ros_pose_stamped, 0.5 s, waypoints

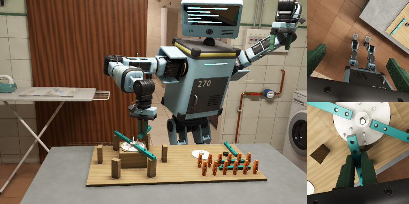R 315 -558 991, 1 0 -100, -75 -67 0, 13. L 404 154 1373, 0 0 -100, 0 -100 0, 110. Base. Camera 1293 -1052 1445, -84 47 -27, 47 88 4
right_pose: {position: {x: 0.3151, y: -0.5581, z: 0.9909}, orientation: {x: -0.913, y: 0.409, z: -0.003, w: 0.001}}
right_gripper: {position: 0.0127}
left_pose: {position: {x: 0.4038, y: 0.1538, z: 1.3732}, orientation: {x: 1.000, y: 0.001, z: 0.000, w: 0.001}}
left_gripper: {position: 0.1100}
base: {forward: 0.0000, left: 0.0000, turn_left: 0.000}

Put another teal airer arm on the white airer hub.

right_pose: {position: {x: 0.3023, y: -0.5694, z: 0.9849}, orientation: {x: -0.902, y: 0.433, z: 0.001, w: 0.002}}
right_gripper: {position: 0.0000}
left_pose: {position: {x: 0.4039, y: 0.1544, z: 1.3732}, orientation: {x: 1.000, y: 0.001, z: -0.001, w: 0.001}}
